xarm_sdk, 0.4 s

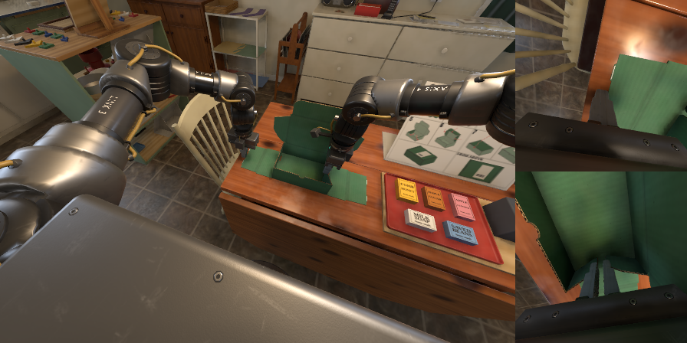R 555 -85 811, 0 0 -100, 100 -3 0, 9. L 554 247 762, 0 4 -100, 0 -100 -4, 0. Base. Head 20 55. Camera 114 26 1318, 55 20 -81, 34 -94 0
right.set_servo_cartesian([555.2, -85.2, 810.7, 180.0, 0.3, 88.4])
right.set_gripper_position(73)
left.set_servo_cartesian([554.2, 247.1, 762.4, -177.8, -0.2, -0.2])
left.set_gripper_position(0)
base.move(0.0, 0.0, 0.0)
head.move(20.1, 54.5)

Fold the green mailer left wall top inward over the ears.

right.set_servo_cartesian([555.7, -86.1, 797.6, 180.2, 0.0, 88.6])
left.set_servo_cartesian([556.4, 237.7, 767.2, -178.9, 0.1, -0.5])
base.move(0.1, 0.0, 0.0)
